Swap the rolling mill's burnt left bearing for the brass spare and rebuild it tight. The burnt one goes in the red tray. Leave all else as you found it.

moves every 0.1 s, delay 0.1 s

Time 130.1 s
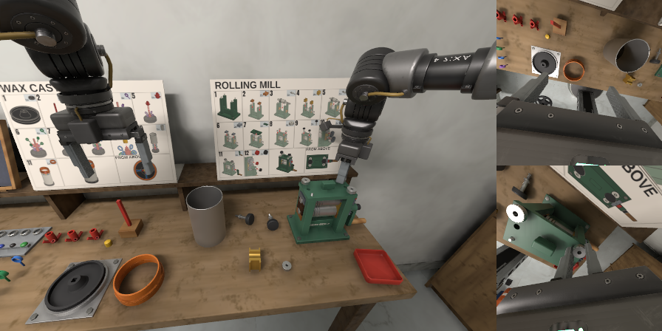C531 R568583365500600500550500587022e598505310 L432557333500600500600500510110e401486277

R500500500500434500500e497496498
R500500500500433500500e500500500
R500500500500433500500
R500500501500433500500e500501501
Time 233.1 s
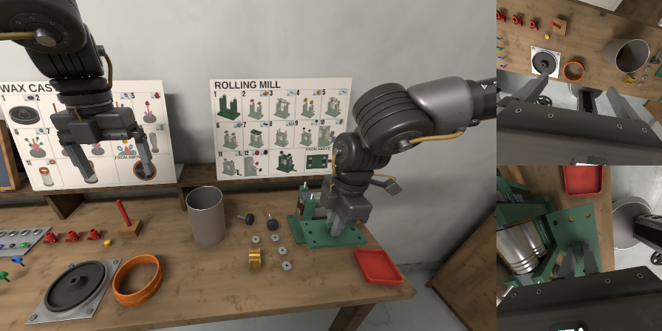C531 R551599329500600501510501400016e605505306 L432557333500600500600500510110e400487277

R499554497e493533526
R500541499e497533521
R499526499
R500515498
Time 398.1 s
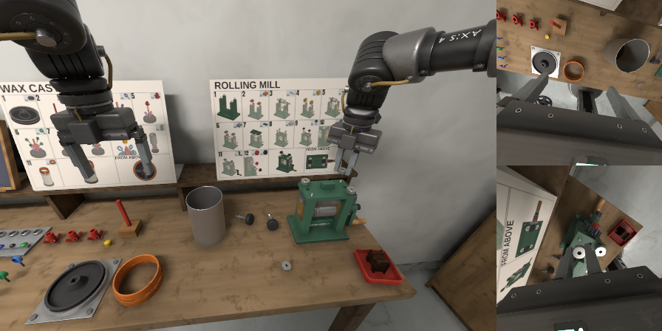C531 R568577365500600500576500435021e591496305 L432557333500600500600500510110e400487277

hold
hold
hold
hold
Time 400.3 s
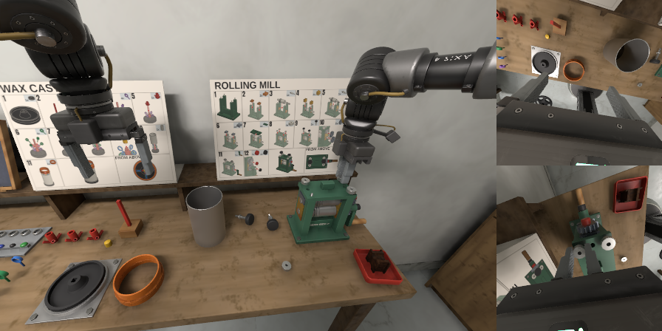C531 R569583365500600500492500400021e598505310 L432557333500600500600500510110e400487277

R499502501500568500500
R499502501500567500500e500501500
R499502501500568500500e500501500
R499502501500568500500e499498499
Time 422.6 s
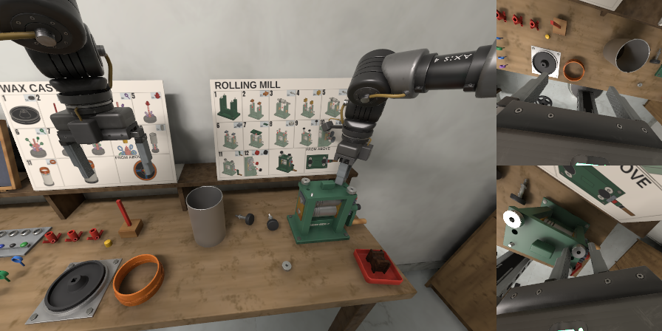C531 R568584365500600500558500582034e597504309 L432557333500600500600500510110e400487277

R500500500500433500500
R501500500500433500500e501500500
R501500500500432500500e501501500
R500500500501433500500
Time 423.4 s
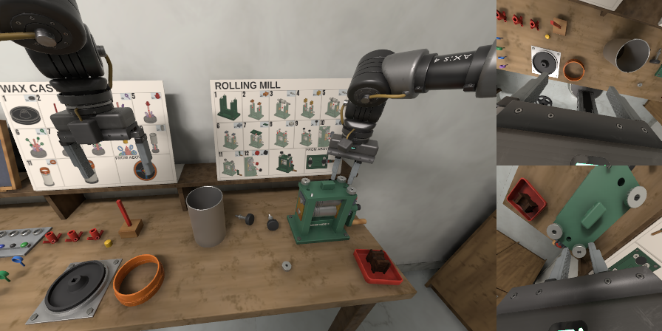C531 R569584365500600500407500538034e597503309 L432557333500600500600500510110e400487277

R500500500500434500500e501502501
R500500500500433500500
R500500500500433500500e502501500
R500500500500433500500
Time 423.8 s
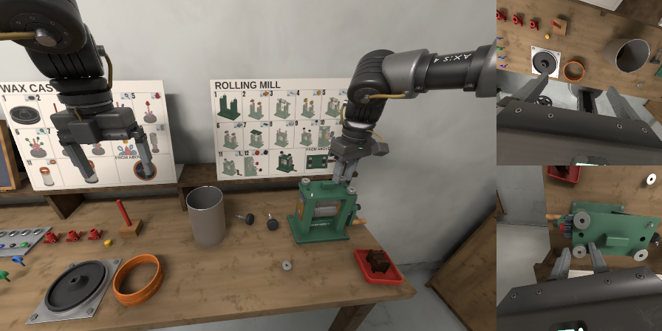C531 R569584365500600500413500451034e597503309 L432557333500600500600500510110e400487277

R499500500500434500500e502501500
R500500499500433500500e502502501
R500499500500432500500
R501500500500432500500e500500500
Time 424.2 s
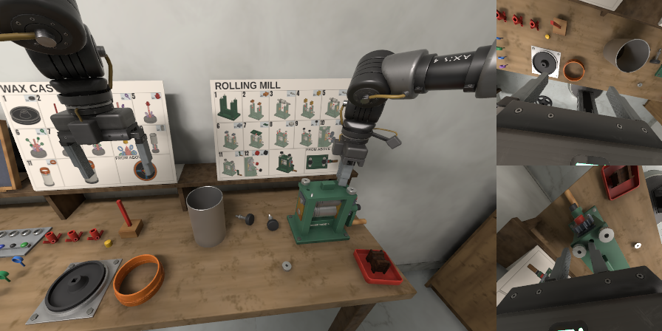C531 R569584365500600500494500400034e597503309 L432557333500600500600500510110e400487277

R500499500500433500500
R499500500500434500500
R500500500500446500478
R500500499500470500500
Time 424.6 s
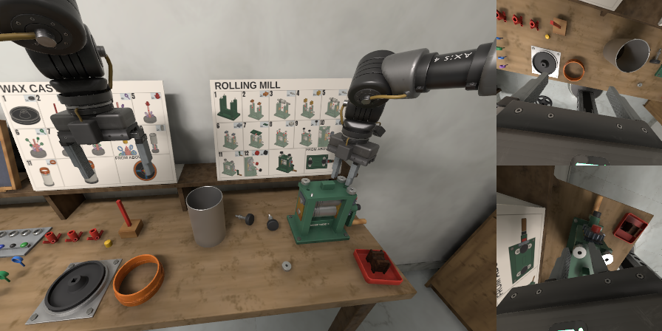C531 R569584365500600500566500425034e596502308 L432557333500600500600500510110e400487277

hold
hold
hold
hold
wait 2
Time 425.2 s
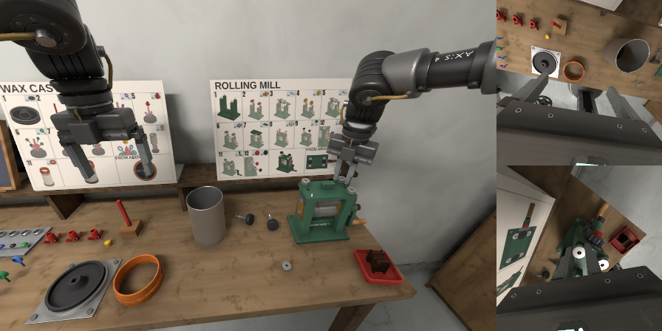C531 R569584365500600500578500437021e595501308 L432557333500600500600500510110e400487277

R500500500500525500500
R500500500500550500500
R500500500500565500500
R500500500500567500500
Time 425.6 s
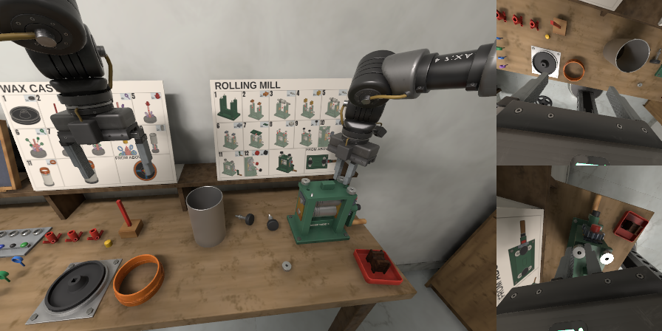C531 R569584365500600500546500411021e596502309 L432557333500600500600500510110e400487277

R500500500500567500500
R500500500500568500500e504507503
R500500500500567501500
R500500500500567500500e500501500
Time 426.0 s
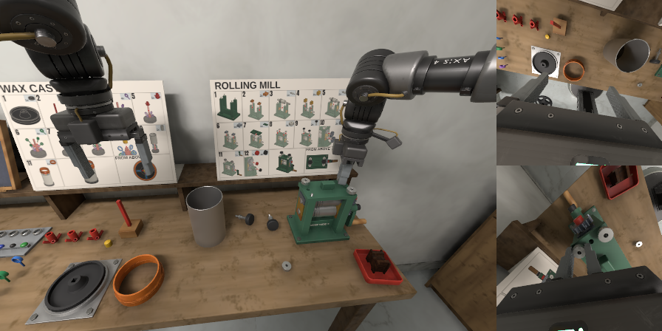C531 R569584365500600500458500409021e599506311 L432557333500600500600500510110e400487277

R500500500500567500500e500500499
R500500500500566500500e499498499
R500500501500567500500e501500500
R500500501500567500500e500499499
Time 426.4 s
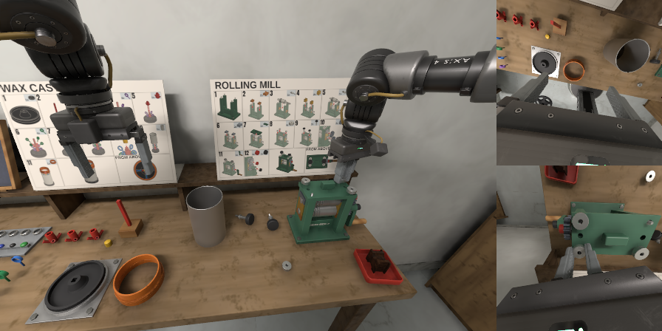C531 R569584365500600500403500476021e599507311 L432557333500600500600500510110e401487277

R500500501500567500500e500500500
R500500501500566500500e500499499
R500500501500567500500e501500499
R500500501500567500500e500500499
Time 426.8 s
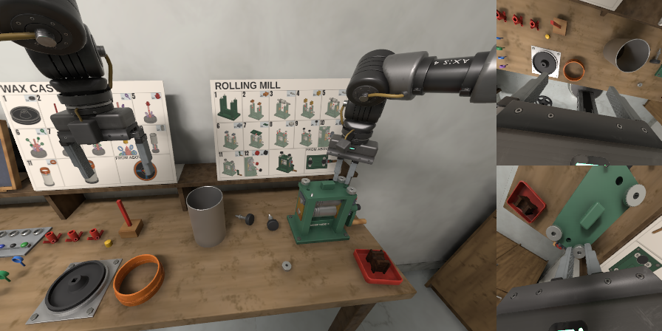C531 R569584365500600500420500560021e599507311 L432557333500600500600500510110e400487277

R500500500500567500500e501501500
R500499500500567500500e500499500
R500499500500567500500e500500500
R500499500500567500500e499499500
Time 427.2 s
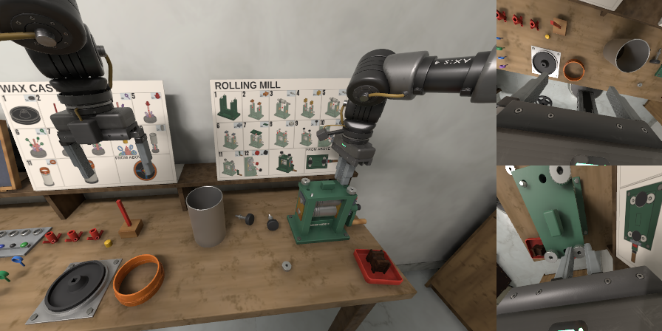C531 R568584365500600500510500600021e599507311 L432557333500600500600500510110e400487277

R500499500500567500500e500500500
R500499500500567500500e499499500
R500499500500568500500e500501500
R500499500500569500500e499500500
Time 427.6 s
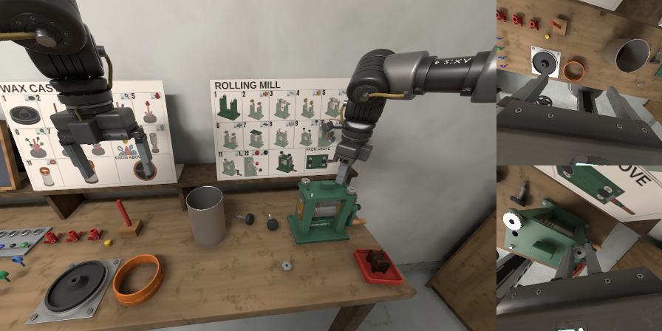C531 R568584365500600500576500566022e599507311 L432557333500600500600500510110e400487277

R500499500500570500500e500501501
R500500500500565500500
R500500500500544500500
hold
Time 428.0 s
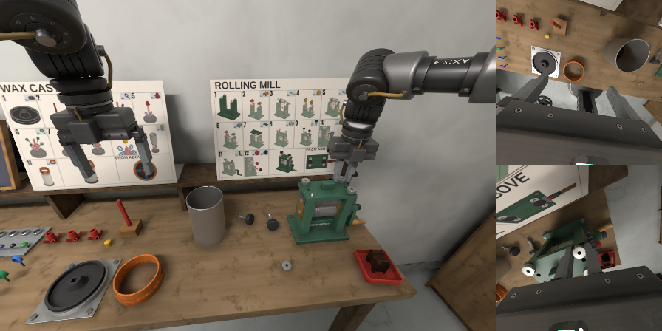C531 R568584365500600500599500485022e599507311 L432557333500600500600500510110e400487277

hold
R500500499
hold
R500500499500502500512
hold
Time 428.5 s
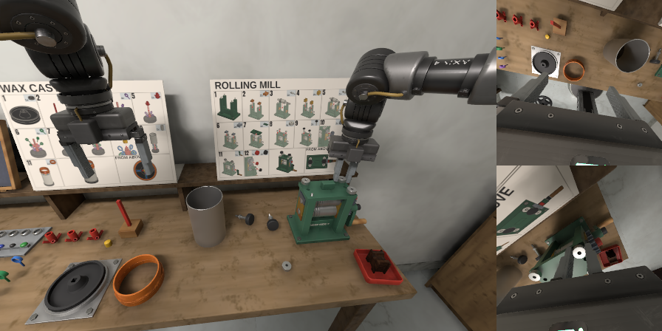C531 R569584365500600500597500477022e600508311 L432557333500600500600500510110e400487277

hold
hold
R500494500
R500485501e492488494
R498474499500496500500e486477489
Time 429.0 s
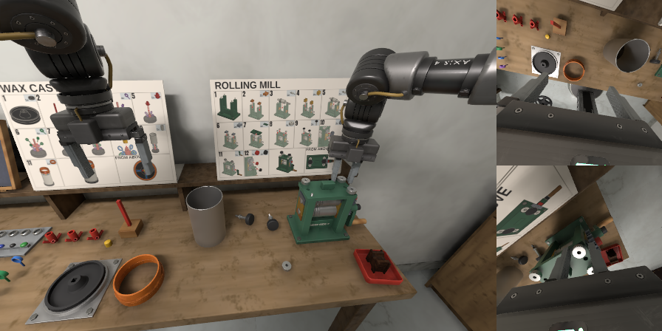C531 R569584365500600500597500475034e600508311 L432557333500600500600500510110e400487277

R495466496500489500500e483472485
R488467489500477500500e486475484
R480476481500462500500e490479483
R473488474500450500500e495482484
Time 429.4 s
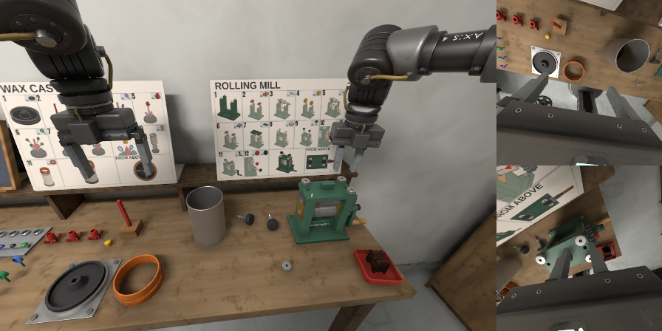C531 R567572364500600500599500490034e594499307 L432557333500600500600500510110e400487277

R469498470500442500500e499487487
R467506468500439500500e501493492
R467513468500438500500e500496495
R468516470499439500500
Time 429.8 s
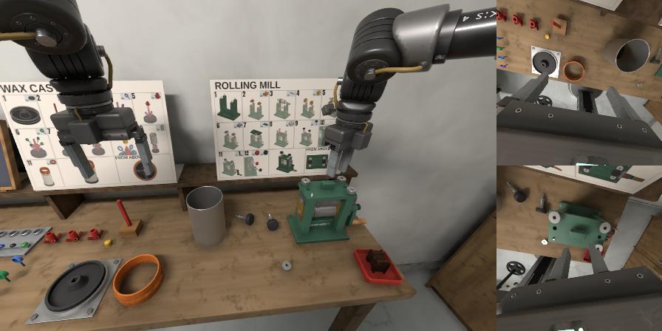C531 R555570353500600501580500559034e593494301 L432557333500600500600500510110e400487277

R469518470499438500500
R469520471499438500500
R470523471500437500500
R472526473500438501500
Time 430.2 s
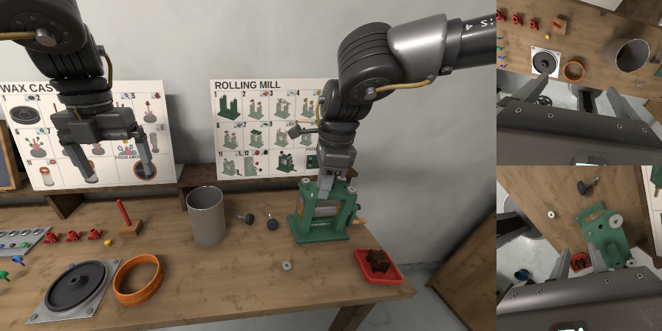C531 R543577341501600500510500600034e591493301 L432557333500600500600500510110e400487277

R474529474500439501500
R476532477499439500500e483506513
R478535479500438500500e479507515
R481539482500438500500e478511517
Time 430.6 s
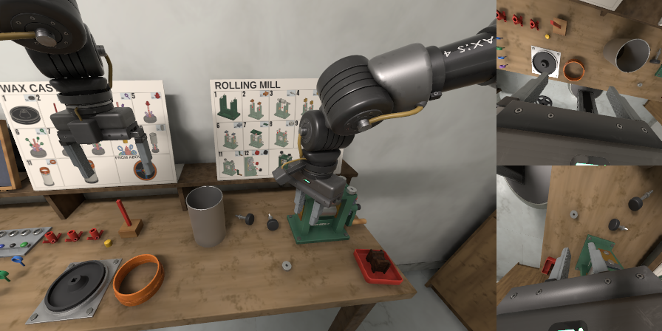C531 R532588331500600501433500574034e586495305 L432557333500600500600500510110e400487277

R484541485500439500500e480516520
R489542489499445500500e481519521
R493539493500455500500
R496534496500469501500
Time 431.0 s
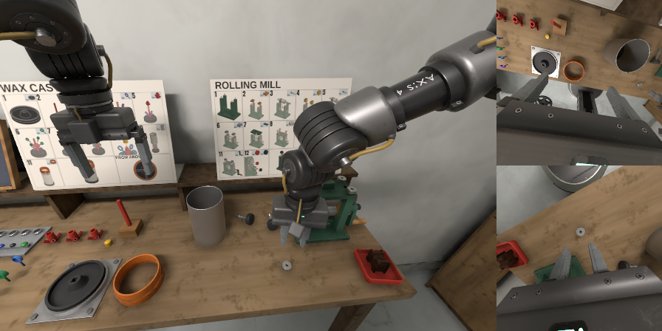C531 R526604325500600500400500502034e578500313 L432557333500600500600500510110e401487277

R498525498500483501500
R500516500
R500507500
R500502500500500500500
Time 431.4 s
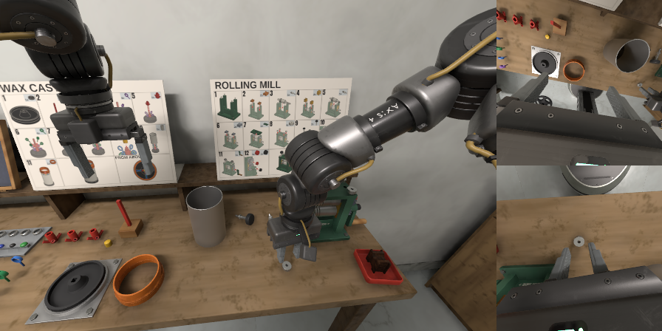C531 R525615324500600500404500472034e574507319 L432557333500600500600500510110e400487277

hold
hold
hold
R500503500
R500507499
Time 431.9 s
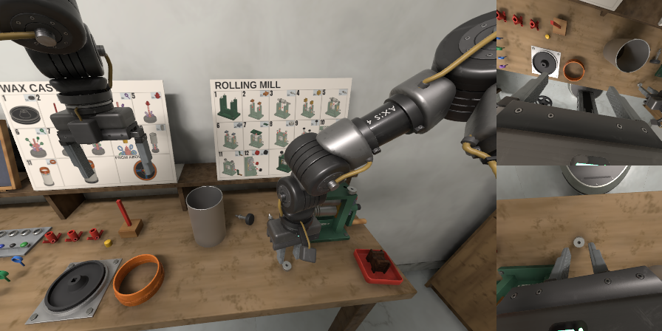C531 R525616324500600500404500472034e574507319 L432557333500600500600500510110e400487277

R501513499
R501518500
R500520500
R500518500e499521512
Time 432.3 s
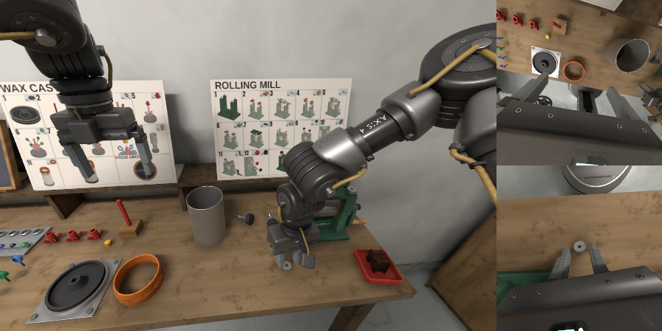C531 R525622324500600500404500473034e573512322 L432557333500600500600500510110e400487277

R500513500e502518510
R500508500e502512506
Re499504502
hold
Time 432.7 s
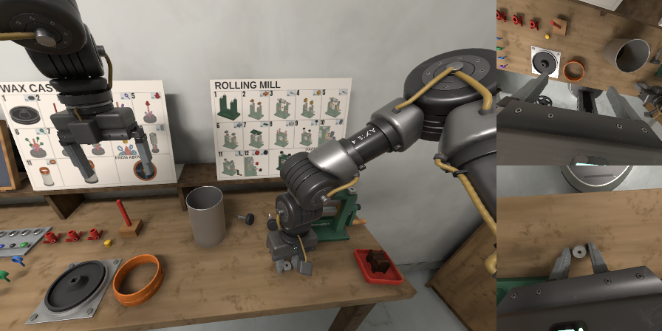C531 R525626324500600500404500473034e573517325 L432557333500600500600500510110e400487277

hold
R500500499500500500478
hold
R501500500
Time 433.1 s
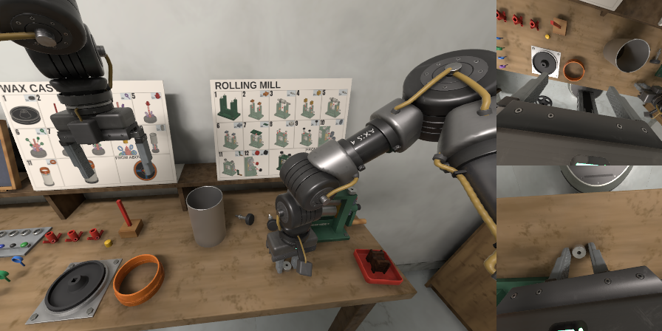C531 R525626324500600500404500473034e573517325 L432557333500600500600500510110e400487277

hold
R500500500
hold
hold
R500500500
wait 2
R500496500
R500490500500499500500
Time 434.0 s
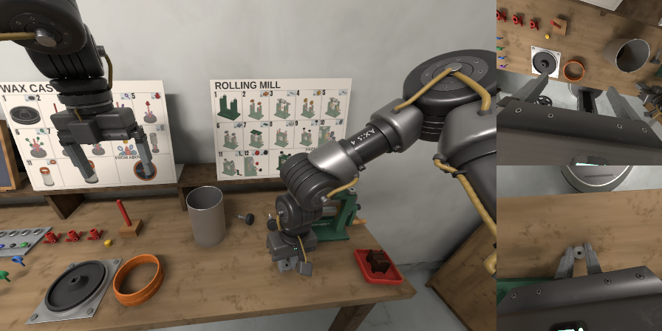C531 R525626324500600500404500472021e573517325 L432557333500600500600500510110e400487277

R501478500500492500500
R501467501500481500500
R501457501500464500500
R501454502500450500500e510467475
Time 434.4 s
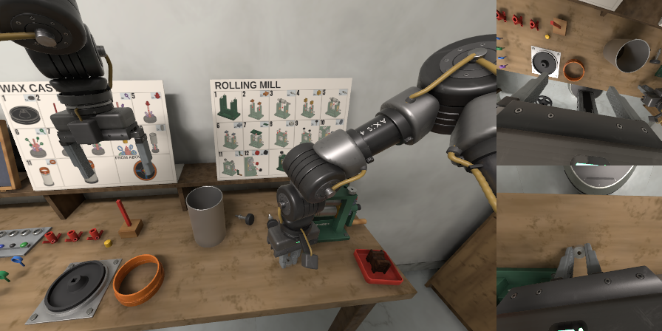C531 R525619324500600500408500462021e576512322 L432557333500600500600500510110e400487277

R503451504500441500500e510466472
R505450507500438500500e511468471
R507451510500438500500e512472472
R509453514500437499500e510476473
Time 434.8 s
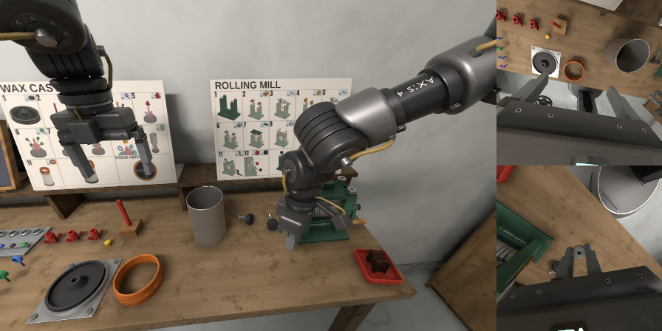C531 R526600325500600500457500410021e580499311 L432557333500600500600500510110e401487277

R513457520500436499500e508479475
R517463526500437500500e506483479
R521472532500437500500e503487485
R525481537500439500500
